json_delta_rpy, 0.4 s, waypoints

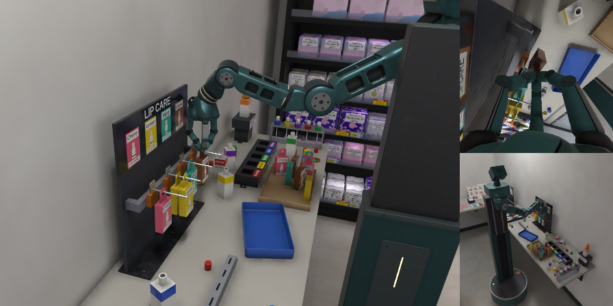R -50 599 250, 0 0 -100, -3 -100 0, 1, tips 0 -10 152, 8 5 151, -6 4 152. Base. Camera -1055 246 708, 88 23 -41, 28 -96 5

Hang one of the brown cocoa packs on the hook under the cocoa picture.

{"arm": {"position": {"x": -0.2, "y": 0.2, "z": -1.2}, "rotation": {"roll": -0.1, "pitch": 0.0, "yaw": 0.0}, "grip": 0.04, "thumb": {"thumb_x": 0.0, "thumb_y": -2.9, "thumb_z": 0.4}, "index": {"index_x": 2.5, "index_y": 1.3, "index_z": 0.2}, "middle": {"middle_x": -1.8, "middle_y": 1.5, "middle_z": 0.3}}, "base": {"forward": -0.2, "left": 0.0, "turn_left": 0.0}}
